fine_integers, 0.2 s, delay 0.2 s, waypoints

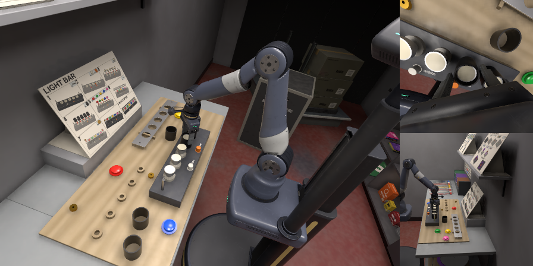R 431 -97 114, -1 0 -100, 64 -77 0, 65. Base. Camera 266 674 795, 11 -77 -63, -95 -28 17
43146,-9722,11377,29521,10729,-130,6491,0,0,0

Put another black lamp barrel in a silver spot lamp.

44565,-10716,16180,29603,10756,-37,7191,-8,16,9
